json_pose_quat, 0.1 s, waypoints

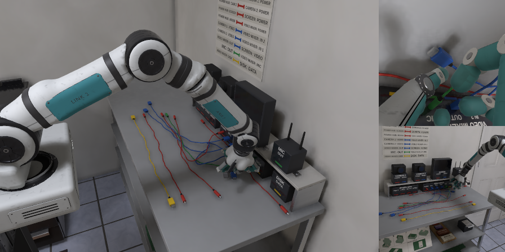R 714 43 44, 14 35 -93, 35 86 37, 20, tips 0 0 147, 26 -9 108, 16 22 108, -16 21 109, -25 -8 109. Base. Camera 231 -630 755, 33 78 -53, 92 -39 0
{"arm": {"position": [0.714, 0.043, 0.044], "rotation": [0.035, 0.187, 0.964, 0.186], "gripper": 0.020, "thumb": [0.000, 0.000, 0.147], "index": [0.026, -0.009, 0.108], "middle": [0.016, 0.022, 0.108], "ring": [-0.016, 0.021, 0.109], "little": [-0.025, -0.008, 0.109]}, "base": [0.000, 0.000, 0.000]}

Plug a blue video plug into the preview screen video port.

{"arm": {"position": [0.714, 0.042, 0.045], "rotation": [0.036, 0.191, 0.963, 0.187], "gripper": 0.021, "thumb": [0.000, -0.001, 0.147], "index": [0.026, -0.008, 0.109], "middle": [0.016, 0.021, 0.109], "ring": [-0.016, 0.022, 0.108], "little": [-0.025, -0.008, 0.110]}}
